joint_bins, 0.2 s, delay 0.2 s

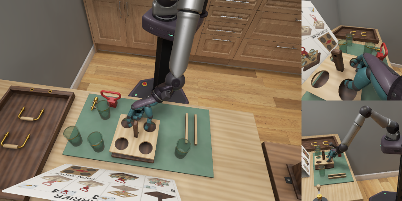R joints -39 58 -12 92 102 -37 5, 631 174 69, 55 17 -82, 33 -94 3, 33, tips 15 13 124, 15 80 125, 7 43 74, -10 40 66, -21 39 59. Torso joints 726. Camera 955 375 734, -55 -26 -79, -48 88 5

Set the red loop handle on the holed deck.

118 113 120 156 117 133 147 96 128 127 128 128 129 128 128 128 128 128 128 128 128 128 128 127
